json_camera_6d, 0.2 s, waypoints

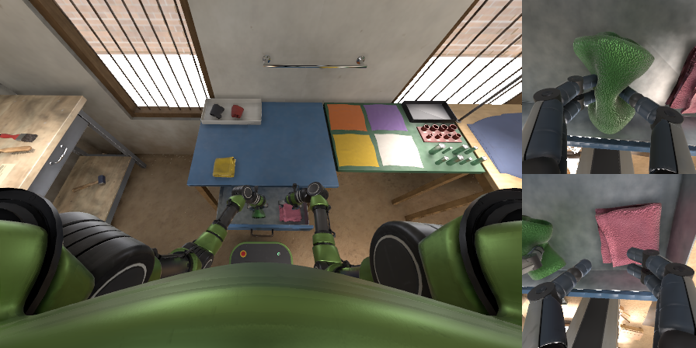R 149 176 959, -14 44 88, 99 7 12, 46, tips 0 -32 146, 12 31 146, -12 31 146. L -21 193 1005, -2 46 89, 100 2 2, 25, tips 0 21 144, 12 -21 146, -12 -21 146. Base. Head 0 63. Camera 1705, 0 -45 -89
{"right": {"position": [0.149, 0.176, 0.959], "rotation": [0.012, -0.893, 0.450, 0.990, 0.074, 0.120], "gripper": 0.046, "thumb": [0.000, -0.032, 0.146], "index": [0.012, 0.031, 0.146], "middle": [-0.012, 0.031, 0.146]}, "left": {"position": [-0.021, 0.193, 1.005], "rotation": [0.011, -0.890, 0.455, 1.000, 0.020, 0.016], "gripper": 0.025, "thumb": [0.000, 0.021, 0.144], "index": [0.012, -0.021, 0.146], "middle": [-0.012, -0.021, 0.146]}, "base": [0.000, 0.000, 0.000], "head": [0.001, 1.101]}

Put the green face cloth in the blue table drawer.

{"right": {"position": [0.149, 0.176, 0.959], "rotation": [0.012, -0.893, 0.450, 0.990, 0.074, 0.120], "gripper": 0.046, "thumb": [0.000, -0.032, 0.146], "index": [0.012, 0.031, 0.147], "middle": [-0.012, 0.031, 0.147]}, "left": {"position": [-0.021, 0.196, 1.011], "rotation": [0.010, -0.891, 0.454, 1.000, 0.019, 0.015], "gripper": 0.010, "thumb": [0.000, 0.017, 0.143], "index": [0.012, -0.018, 0.145], "middle": [-0.012, -0.018, 0.145]}, "base": [0.000, 0.000, 0.000], "head": [0.003, 1.100]}
